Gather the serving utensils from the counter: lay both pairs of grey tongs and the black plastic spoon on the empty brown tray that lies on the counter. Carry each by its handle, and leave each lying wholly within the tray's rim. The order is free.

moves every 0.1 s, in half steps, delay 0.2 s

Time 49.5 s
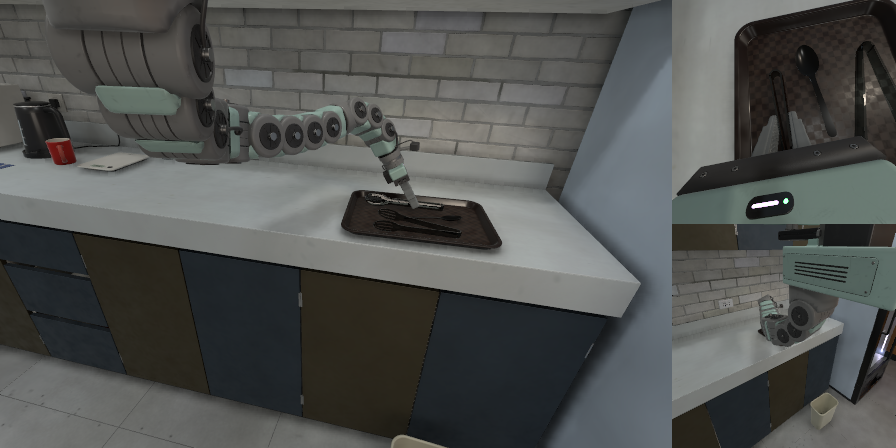C527 R568606493553585496492500400020e490540456

hold
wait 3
R501502499
hold
R501500499
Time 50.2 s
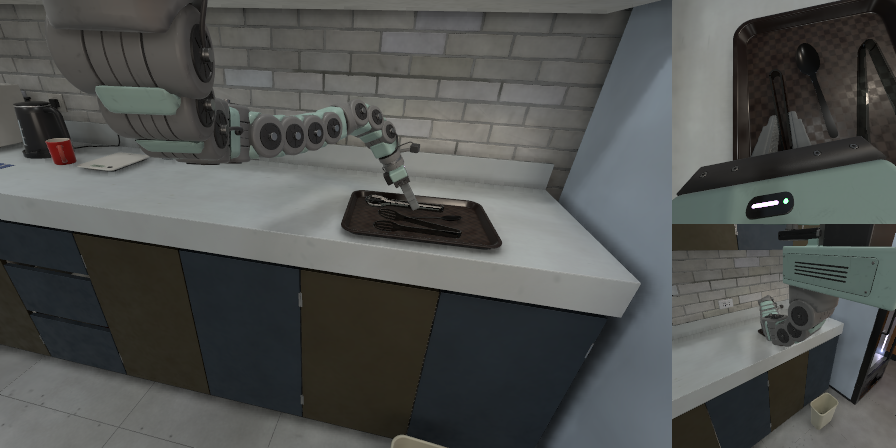C527 R568607493553585496492500400020e491540456

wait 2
R500500500500500500540
R500500500500500500540
R500500500500500500540
R500500500500500500540
R500500500500500500538
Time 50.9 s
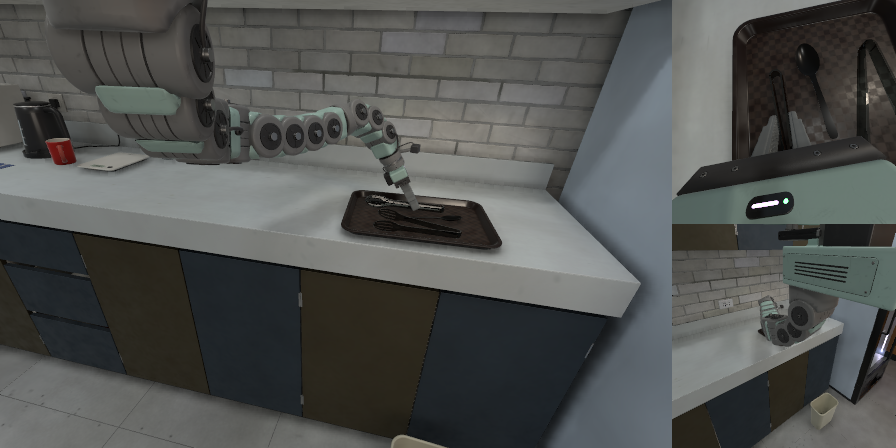C527 R568607492553585496492500400020e491540456

hold
hold
hold
hold
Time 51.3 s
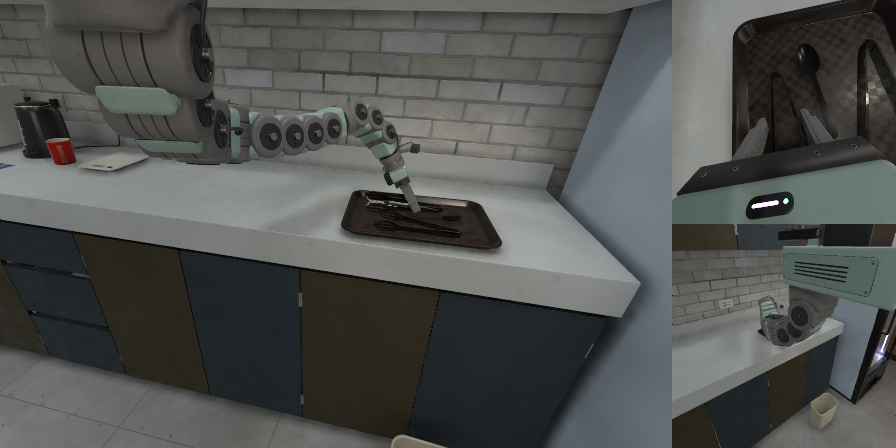C527 R568607493553585496492500400061e491540456

hold
R497488500
R492466500
R484444498500500500540
R476422496500500500540
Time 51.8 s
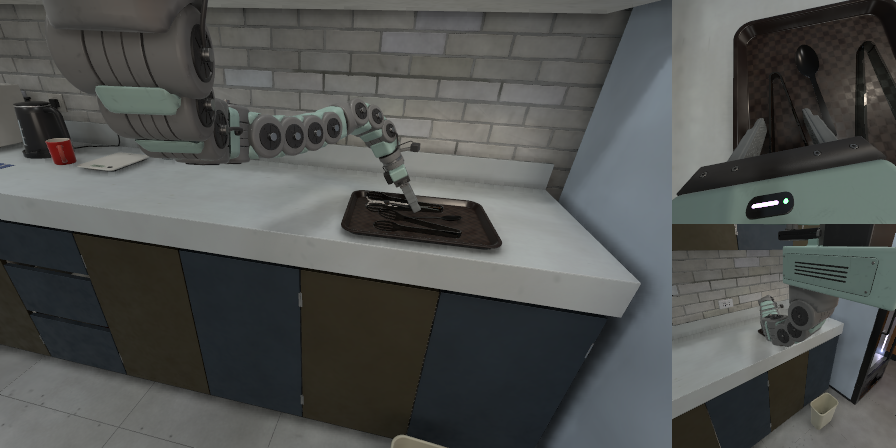C527 R568605492553585496492500400063e491540456

R468414484500502500540
R463412474500500500540e476474479
R461420463499500499539e478478472
R458428457
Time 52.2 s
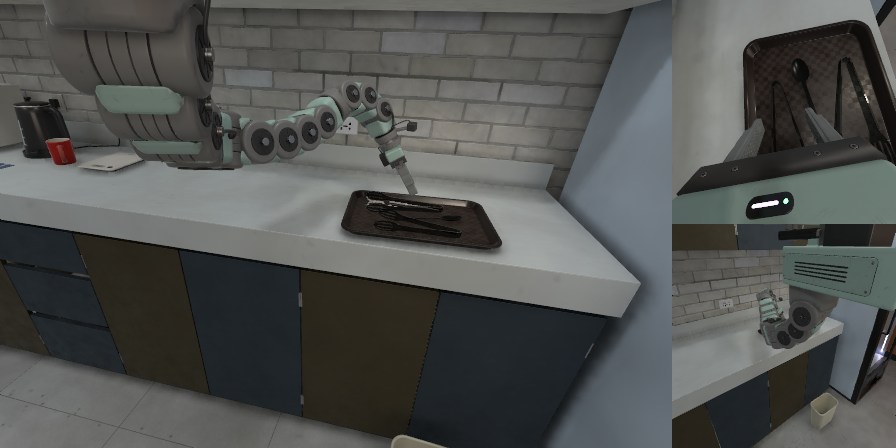C527 R562589490553585497492501400075e487537453

R462438459
R472456466
R482474479
R492490489
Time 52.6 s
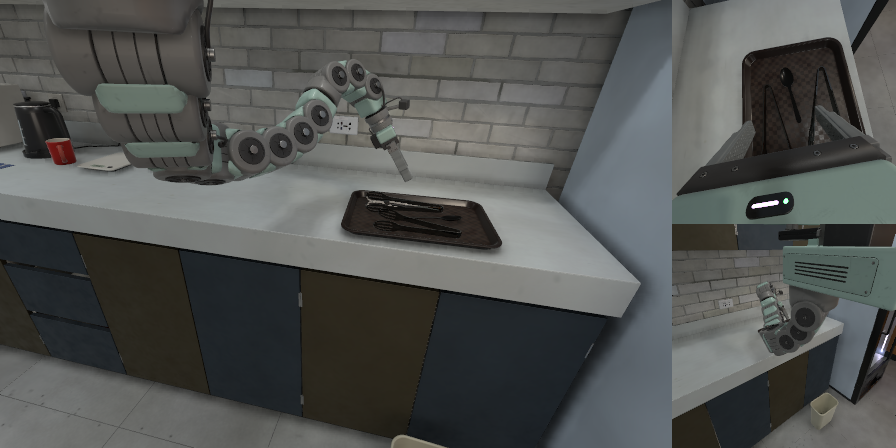C527 R554574482554584497493501400108e485534444

hold
hold
hold
R500500500
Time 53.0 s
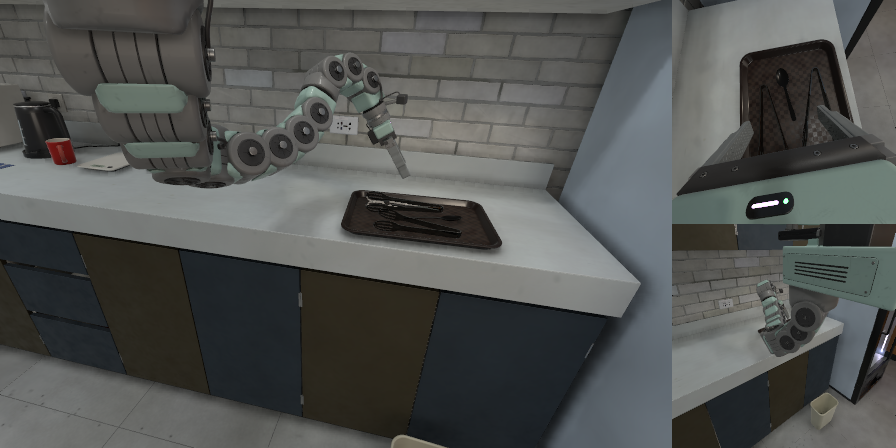C527 R552572480553584496492500400110e485533442

hold
hold
hold
hold
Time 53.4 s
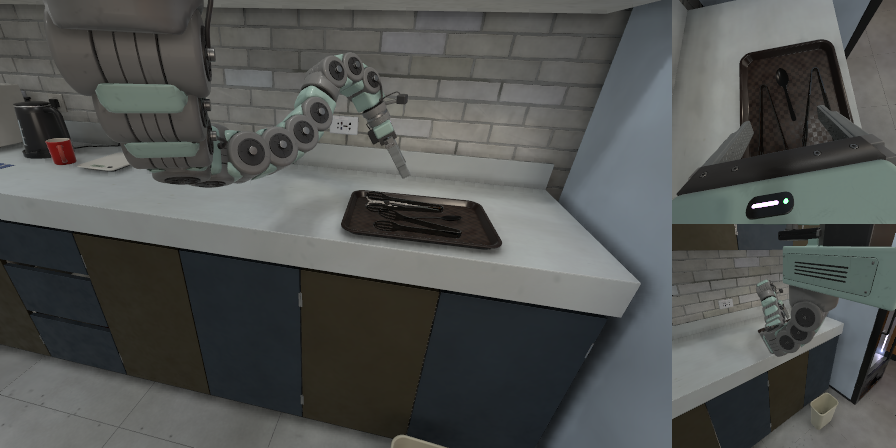C527 R552572480553585496492500400110e485533442

hold
hold
hold
hold
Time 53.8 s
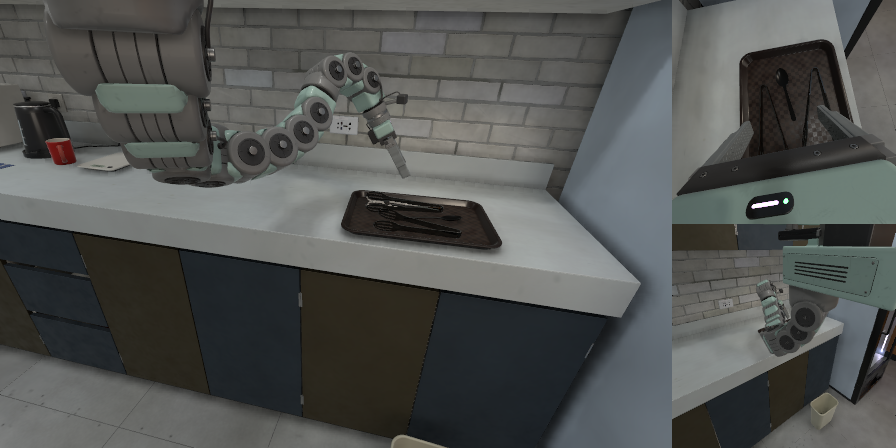C527 R552572480553585496492500400110e485533442

done
